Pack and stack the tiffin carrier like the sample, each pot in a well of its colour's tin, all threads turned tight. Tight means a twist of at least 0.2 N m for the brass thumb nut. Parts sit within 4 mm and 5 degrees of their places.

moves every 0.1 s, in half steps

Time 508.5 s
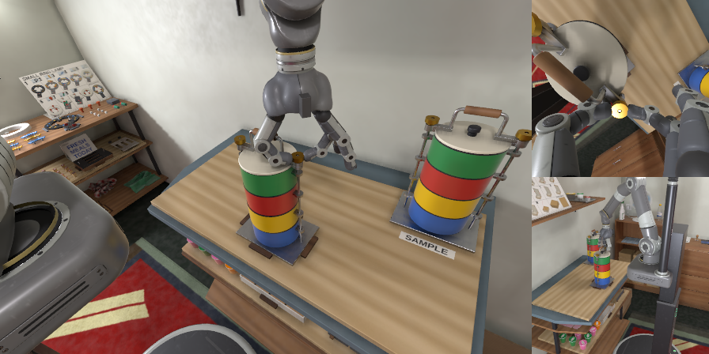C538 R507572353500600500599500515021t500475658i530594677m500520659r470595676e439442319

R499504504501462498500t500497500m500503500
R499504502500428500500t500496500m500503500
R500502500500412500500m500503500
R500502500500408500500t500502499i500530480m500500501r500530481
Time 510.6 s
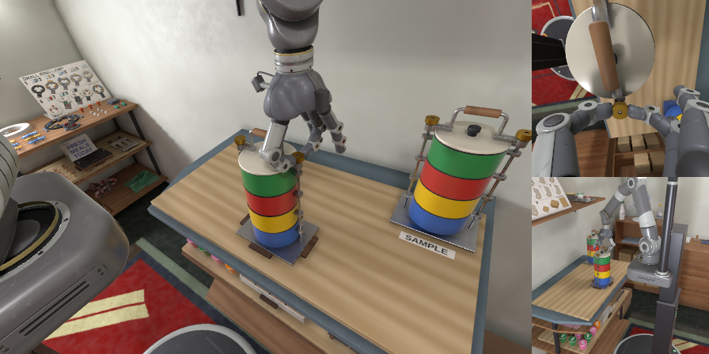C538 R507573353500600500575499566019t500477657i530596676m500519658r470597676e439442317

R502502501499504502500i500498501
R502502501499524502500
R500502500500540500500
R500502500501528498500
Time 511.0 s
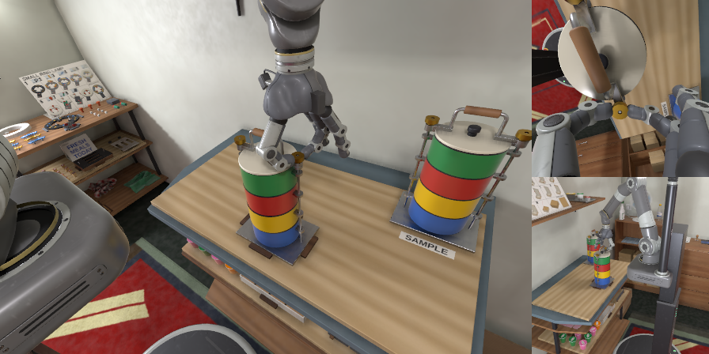C538 R507573353500600500586500551019t500477657i530595677m500519658r470595676e439442318

R502502501500510500500
hold
hold
R500502500500522500500
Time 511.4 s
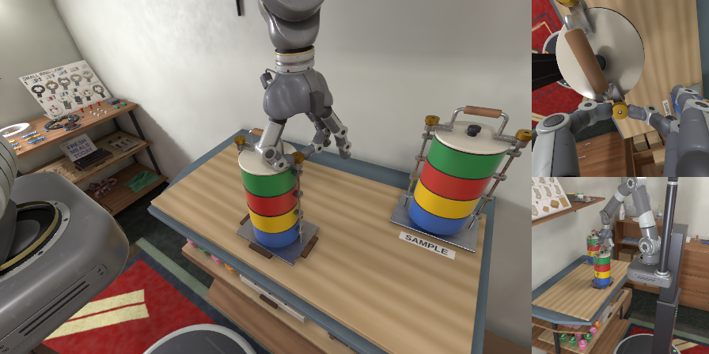C538 R507573353500600500588500547019t500477657i530594677m500519658r470595676e439442318

R500502500500542500500
R502502501500530500500
hold
hold
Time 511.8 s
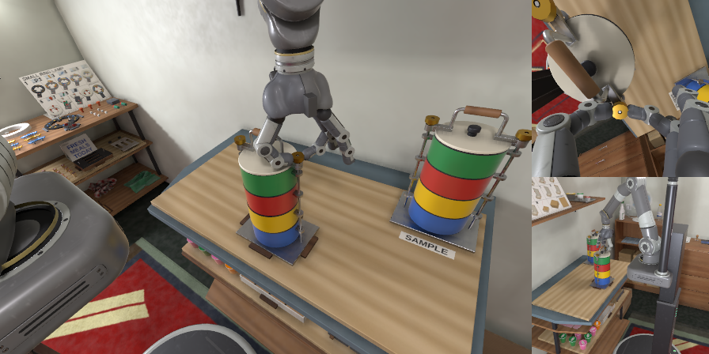C538 R507573353500600501595500531019t500477657i530594677m500519658r470595676e439442319

hold
R500502500500522500500
R500502500500542500500
R502502501500530500500
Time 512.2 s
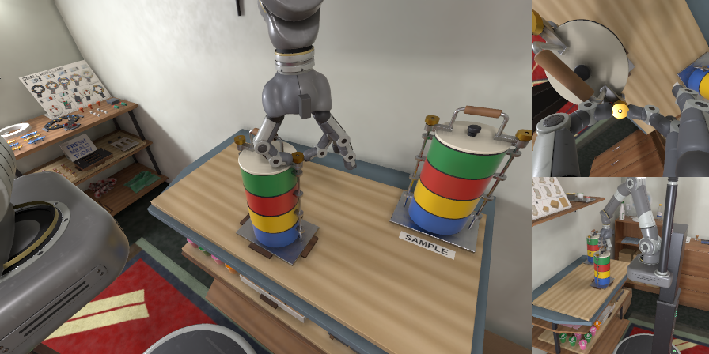C538 R507573352500600500599500513019t500477658i530594677m500520659r470595676e439442319

hold
hold
R500502500500500500500
hold
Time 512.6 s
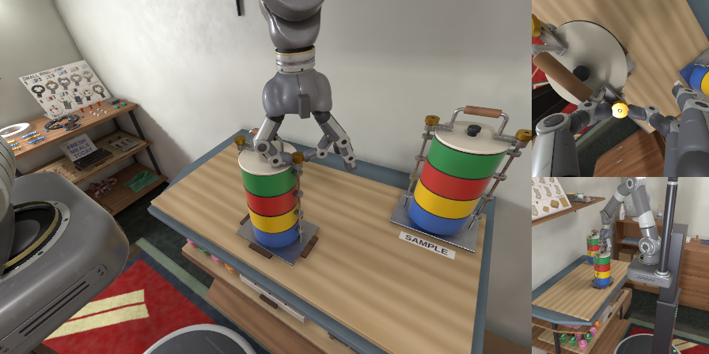C538 R507573352500600500599500513019t500477658i530594677m500519659r470595676e439442319

hold
Rt500514492m500481491
Rt500512493m500484493
R501502502t500505497m500493497
R501502504t500499500m500499500
Rt500498500m500501500
R499504502500500500500t500497500m500503500
R499504502500468500500t500497500m500503500
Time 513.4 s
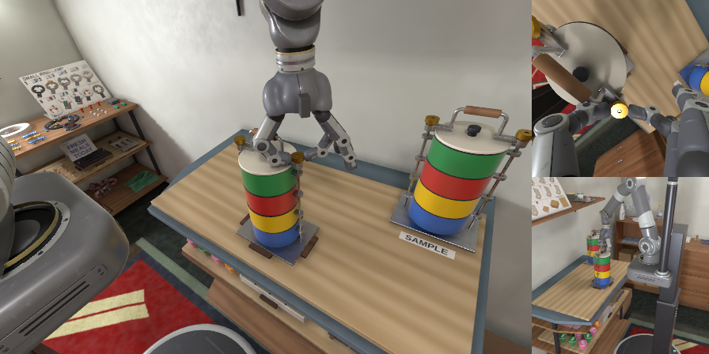C538 R507572353500600500599500513023t500474658i530594677m500521659r470595676e439442319

R499504502500428500500
R500502500500408500500i500507496r500507497
R498502499500402500500t500505500i500530480m500498501r500530481
R498502501500402500500t500504499i500528481m500497499r500528482
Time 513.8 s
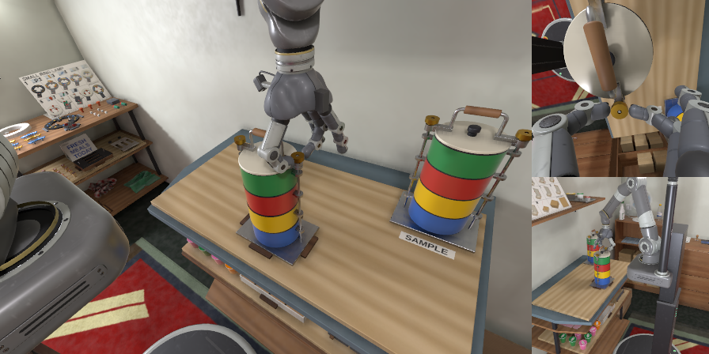C538 R507573353500600500571500571027t500473658i530603672m500523660r470604672e440442317

R499502502500406500500t500503500i500522485m500499501r500521485
R500502500500436500500t500500499m500495500
Rt500499500
Rt500503498i500498501m500494497r500500499
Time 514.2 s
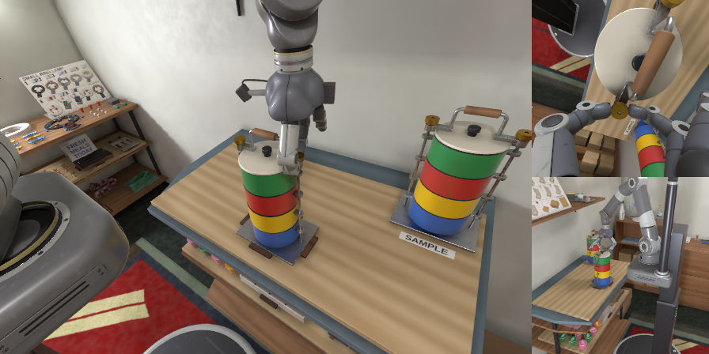C538 R507573353500600500530500595023t500475658i530625657m500521660r470624658e440442316

Rt500509496i500495505m500487493r500497503
R501502498500500500500t500512494i500493506m500484490r500493506
R501502498500502500500i500492506m500485491r500492507
R500500500500532500500t500512494i500492506m500483490r500491507
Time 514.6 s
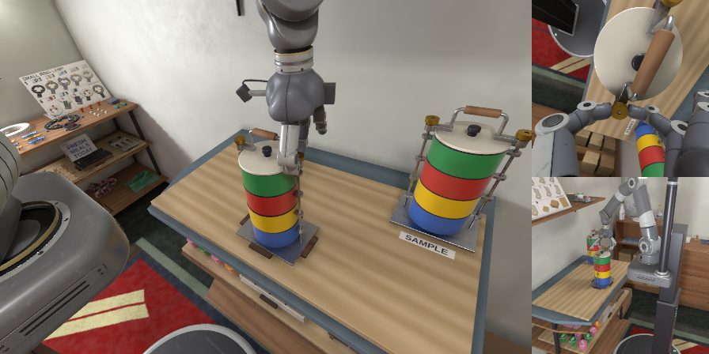C538 R507573353500600500531500595020t500476657i530618663m500519659r470617664e440442316

R500500500500566500500t500513494i500492506m500481489r500492506
R500500500500554500500i500492505r500494504
Rt500514494i500492505m500480490
Rt500512495i500492505m500482491
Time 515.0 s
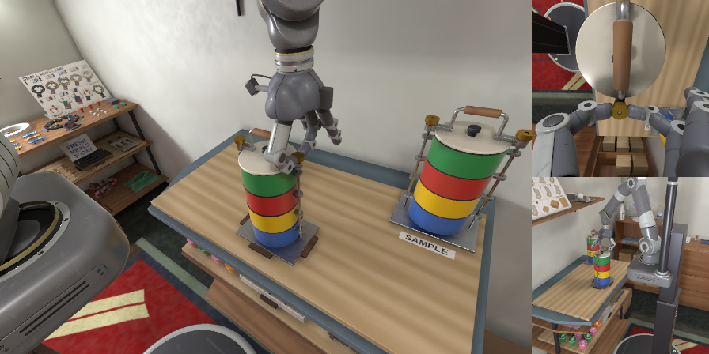C538 R507573353500600500561500579019t500477657i530608669m500519658r470608670e440442317

R500502500500500500500t500513494i500492505m500479490r500497502
R500502500500504500500i500492505m500479489r500495503
R500502500500530500500i500493503
R502502501500562500500r500498501
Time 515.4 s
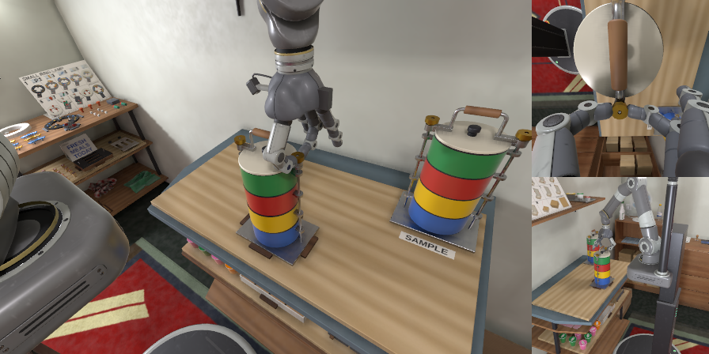C538 R507573353500600500564500577018t500477657i530600674m500519659r470605672e440442317

R500502500500552500500t500511495i500497501m500483492r500498501
R500502500500522500500i500497501r500498501
Rt500509496i500497502m500485493r500497501
Rt500511495i500498501m500483491
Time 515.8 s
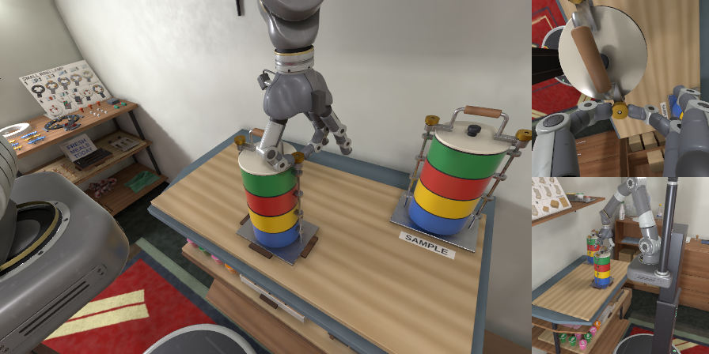C538 R507573353500600500584500555019t500477657i530596676m500519659r470602673e439442318

R500502500500502500500t500513493m500480489r500498501
R500502500500526500500m500479488r500496502
R500502500500554500500
R500502500500546500500t500513494m500480490
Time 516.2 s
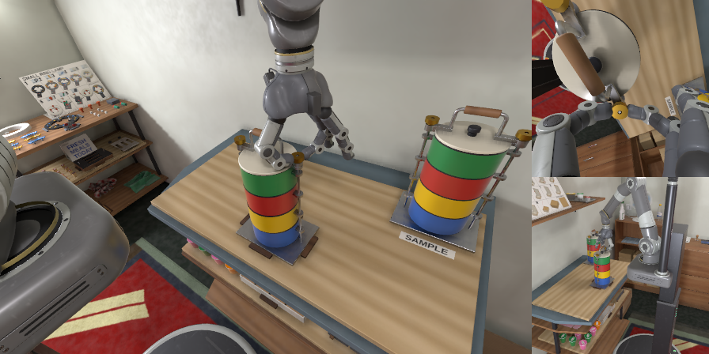C538 R507573353500600500591500542018t500477657i530594677m500519659r470599675e439442319

R500502500500520500500t500509496i500498501m500486493r500497501
Ri500499500m500487494
Rt500510495m500484492
R500502500500502500500t500512494i500501499m500481490r500499500
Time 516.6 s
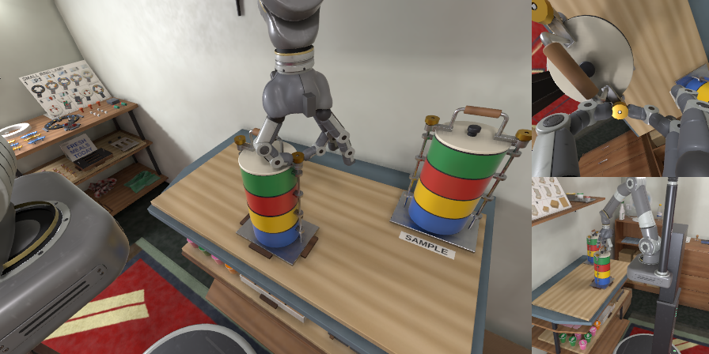C538 R507573353500600500596500528019t500477657i530593677m500519659r470595676e439442319

R500502500500522500500t500514493m500479488
R500502500500544500500
R500502500500538500500
hold
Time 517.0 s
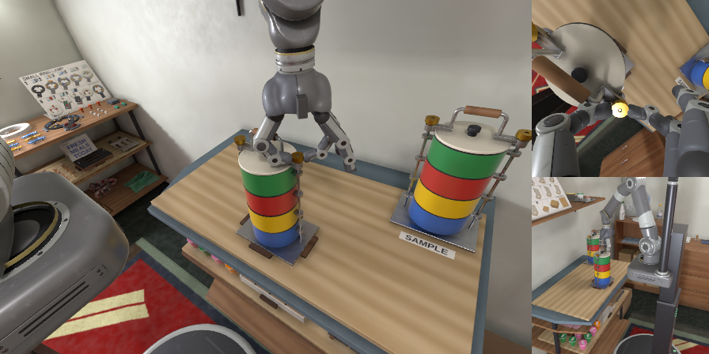C538 R507572352500600500600500506020t500476658i530594676m500520659r470594676e438442320

R501504504
hold
R500502500500500500500
hold
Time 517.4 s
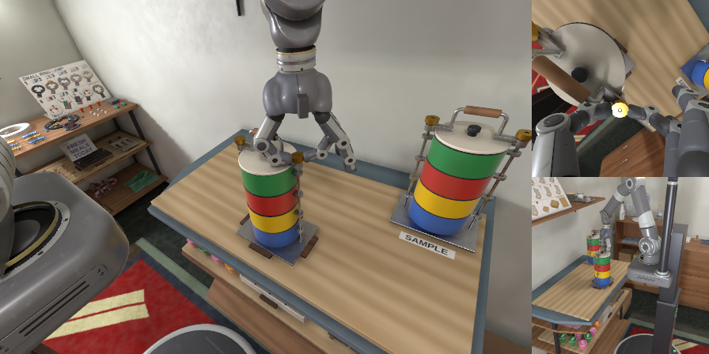C538 R507572352499600499600501508020t500476658i530594676m500519659r470594676e439442320

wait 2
R499502502t500514492m500480489
R499504504t500507497m500490496
R501504504501504498500t500499500m500499500
Rt500498500m500501500
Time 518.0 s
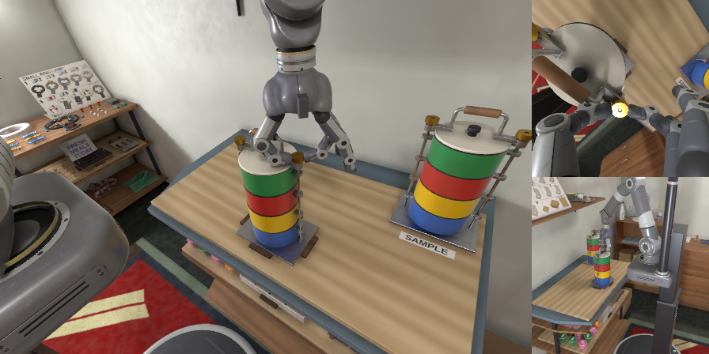C538 R507572352499600499600501507021t500476658i530594676m500520660r470594676e439442320

R499504504502496499500t500497500m500502500
R499504504502460499500t500497500m500503500
R499502502501422498500t500497500i500502499m500503500r500502499
R499502502500404500500t500498500
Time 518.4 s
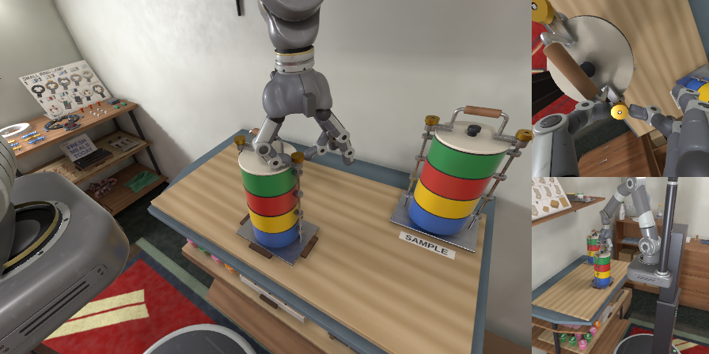C538 R507573353500600500593500537027t500473658i530594676m500523660r470594676e439442319

R499502502500400500500t500505499i500530481m500497500r500531481
R500502500500400500500t500506498i500528483m500495498r500528482
R498502499500408500500t500505500i500524484m500497501r500524484
R500502500500444500500t500499500m500496500
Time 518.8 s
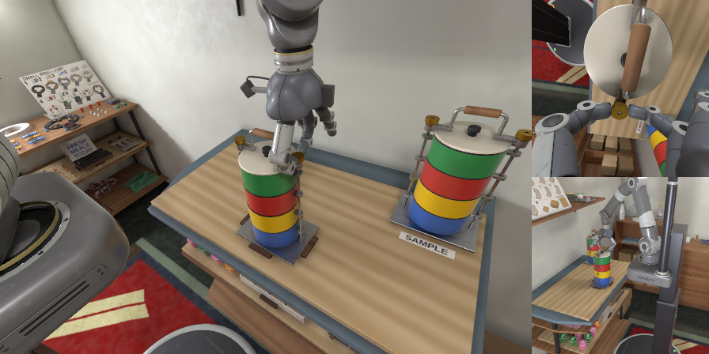C538 R507573353500600500542500591022t500476658i530622659m500521659r470621660e440442316

Rt500504498i500500499m500493497r500501500
Rt500509495i500496504m500484491r500495504
R500504500500508500500t500515492i500493506m500479487r500492507
R501502498500538500500t500514493i500492506r500492506
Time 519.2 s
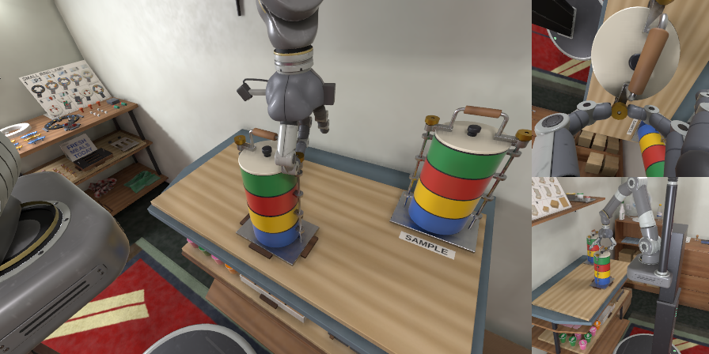C538 R507573353500600500537500593020t500476657i530621661m500519659r470620661e440442316

R502500499500566500500i500492506m500480489r500492506
R500500500500550500500t500513494i500492506r500492506
Ri500492505m500480490r500492505
Ri500492505r500492505
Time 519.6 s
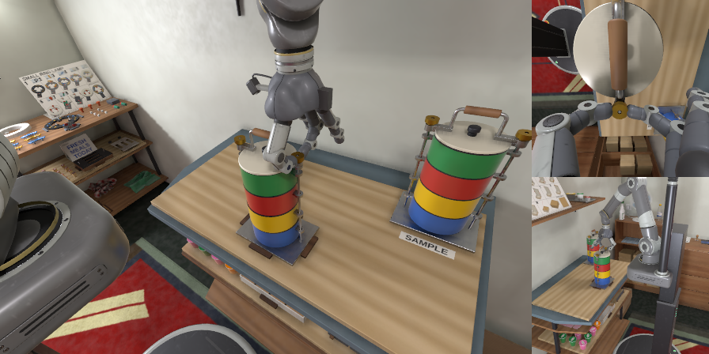C538 R507573353500600500564500576019t500477657i530611668m500519658r470611668e440442317

Ri500492505r500493505
R499502502500504500500i500492505r500492504
R500502500500524500500i500492504r500495503
R500502500500542500500i500495502r500499500
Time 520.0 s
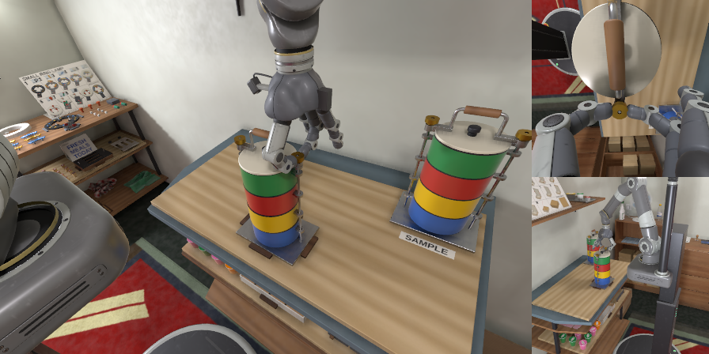C538 R507573353500600500567500575019t500477657i530602673m500519659r470602674e440442317

R500502500500532500500i500497501r500498501
Ri500496502
hold
hold
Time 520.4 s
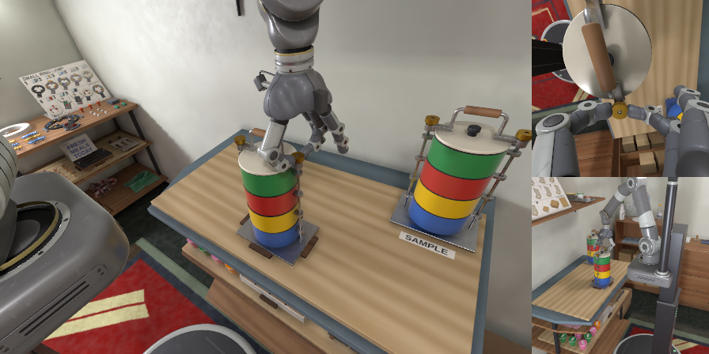C538 R507573353500600500579500562019t500477657i530596676m500519659r470599675e439442318

R500502500500524500500
R500502500500542500500
R500502500500530500500
hold
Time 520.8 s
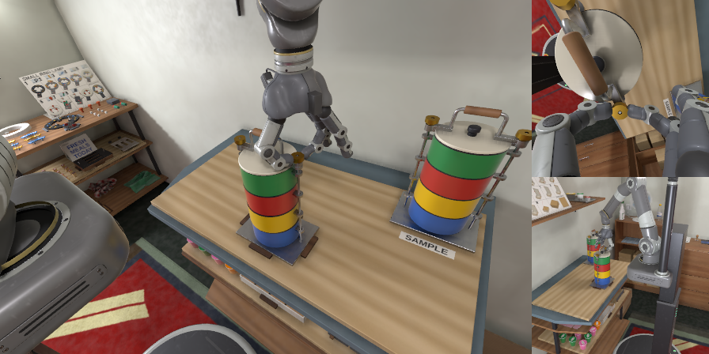C538 R507573353500600500589499546020t500477657i530595677m500519659r470599675e439442318

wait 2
Rt500507497m500489495
Rt500500499m500499500
R502502499499500502500t500498500m500501500
R502504499499494502500t500497500m500502500
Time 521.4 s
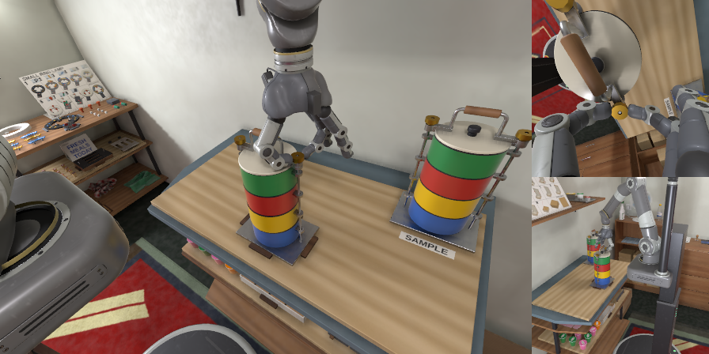C538 R507572353500600500589500545022t500475658i530595677m500520660r470599675e439442319

R501504498500470500500t500497500m500503500
R500502500500442500500t500503500i500530480m500499500r500525482
R500502500500430500500t500506499i500527483m500494498r500522485
R500502500500432500500t500509497i500515491m500488495r500511492
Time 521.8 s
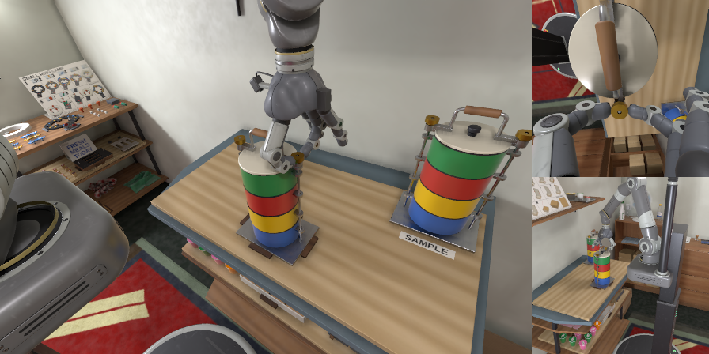C538 R507573353500600500566500575023t500475658i530615665m500521659r470615664e440442317

R500502500500458500500t500512495i500495504m500483492r500494504
R500502500500492500500t500514493i500492506m500479489r500492506
R500502500500528500500i500492505r500492505
R500502500500554500500t500514493i500492505r500492505
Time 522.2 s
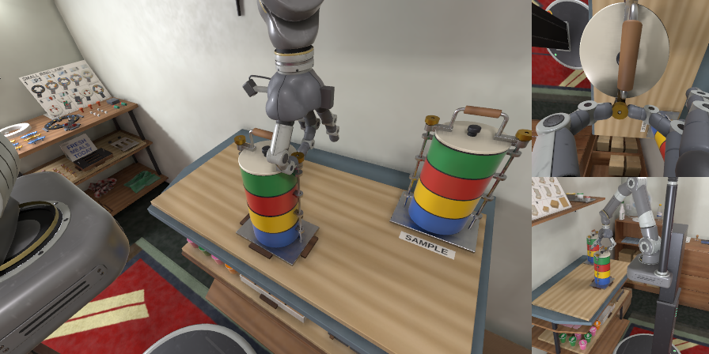C538 R507573353500600500559500580019t500477657i530611668m500519659r470610668e440442317

R500502500500564500500i500492505r500492505
R500502500500560500500i500492505r500492505
R500502500500536500500i500493504r500492504
R500502500500512500500r500492504
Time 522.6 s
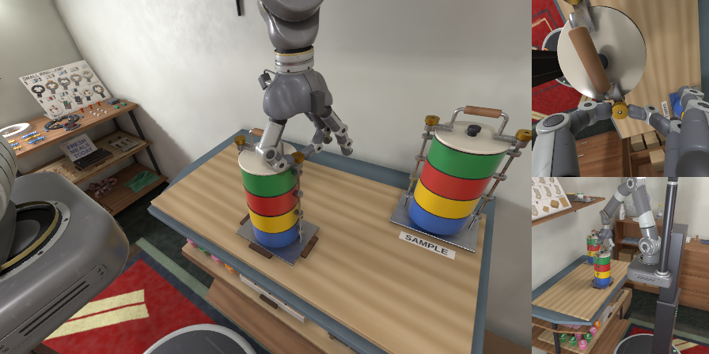C538 R507573353500600500586500551019t500477658i530601674m500519659r470601673e439442318

R500502500500504500500
Ri500498501r500496502
Rt500511495m500484492r500499501
Rt500504499i500499500m500494498r500501500
Rt500499500i500501500m500500501r500502499
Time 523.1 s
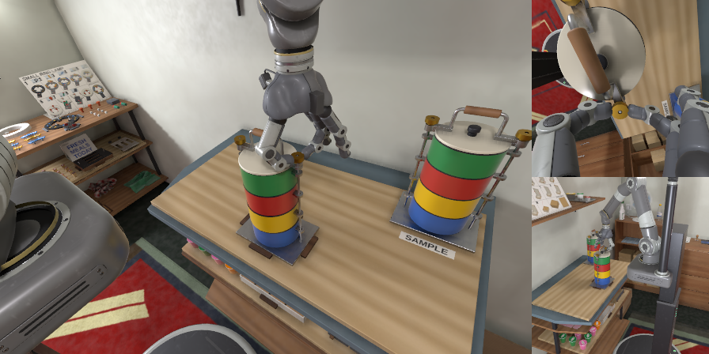C538 R507573353500600500586500551020t500477658i530598675m500520659r470596676e439442318

Rt500498500m500501500
Rt500497499m500502499
Rt500496500m500503499
Rt500494500i500511493m500507500r500514492
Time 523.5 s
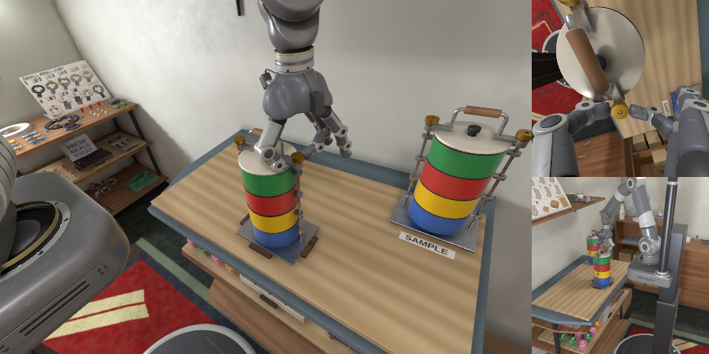C538 R507573353500600500587500550027t500473658i530600675m500523659r470597675e439442318

Rt500495500i500517489r500519489
Rt500497500i500515490m500504501r500519488
Rt500499500i500512491r500515489
R500498500i500509493r500510492
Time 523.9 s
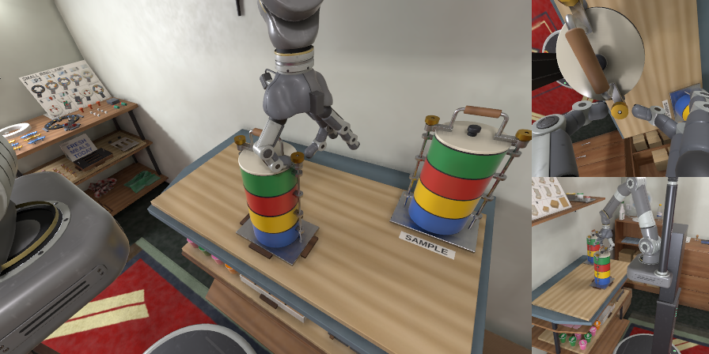C538 R507573353500600500587500550036t500469658i530617663m500528660r470619662e439442318

R500484500i500508493r500507494
R500468500
R493464496t500501500i500503497
R484466489r500501499
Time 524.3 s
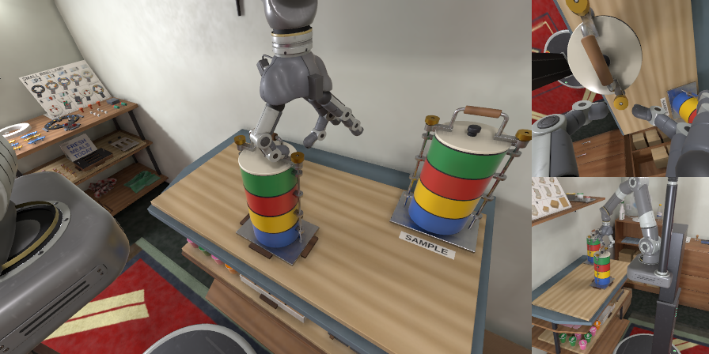C538 R506566352500600500587500550036t500469658i530624658m500528660r470624657e435440316

R472456482
R459438474t500496500m500504500
R452428470t500491505m500512509
R452430470t500485515m500516516
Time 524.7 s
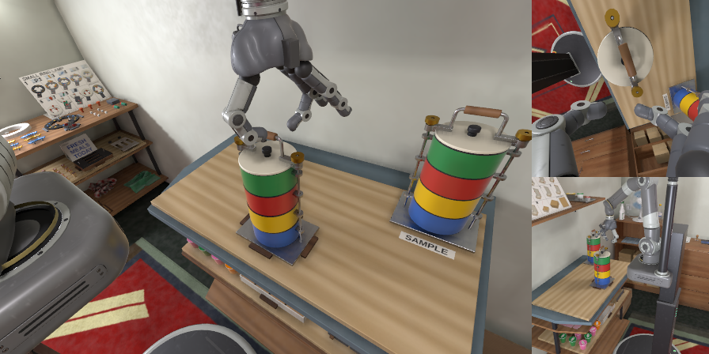C538 R497551347501600501587499550047t500465660i530624657m500536665r470624657e422436307

R463446475t500473517m500524515
R476466483t500469513m500526509
R490484493t500468506m500527504
Rt500472501m500526501
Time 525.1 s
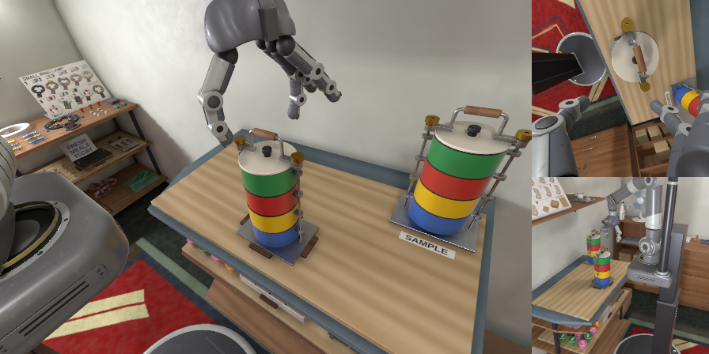C538 R492544344501600501587499550104t500435676i530624657m500563678r470624657e413435300

Rt500476500m500526500
Rt500485501m500517500
Rm500511499
Rt500498501m500504500
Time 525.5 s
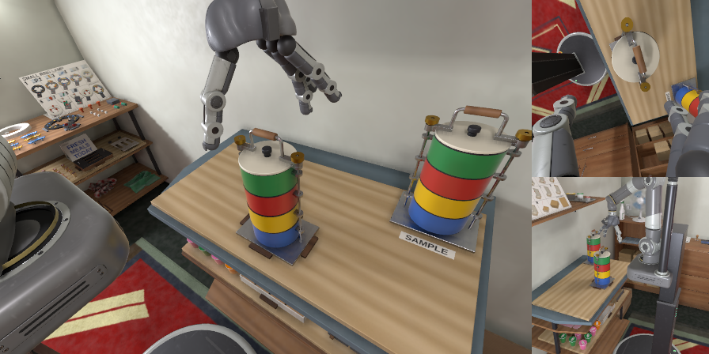C538 R492544344500600500587500550152t500411677i530624657m500589678r470624657e413435301

Rt500495499
Rt500496498
hold
hold
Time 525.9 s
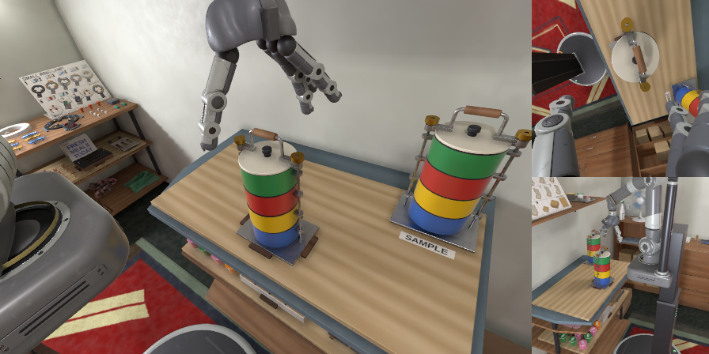C538 R492544344500600500587500550152t500408676i530624657m500591678r470624657e413435301

hold
hold
hold
hold
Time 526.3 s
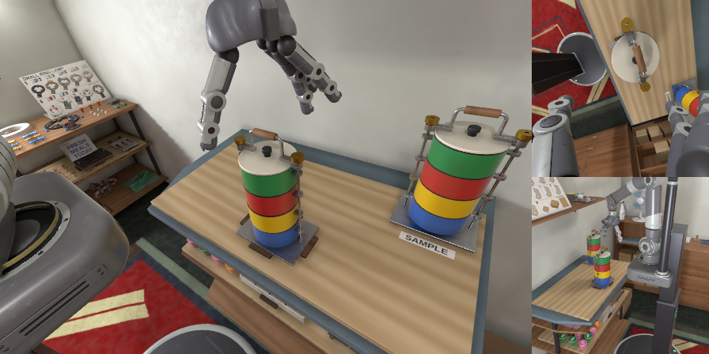C538 R492544344500600500587500550152t500408676i530624657m500591678r470624657e413435301

hold
hold
hold
hold
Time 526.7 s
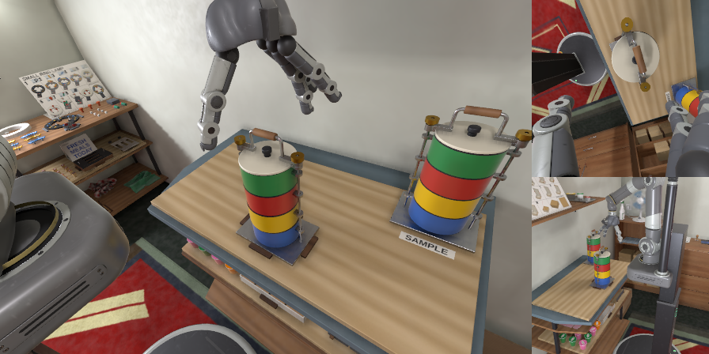C538 R492544344500600500587500550152t500408676i530624657m500591678r470624657e413435301

done
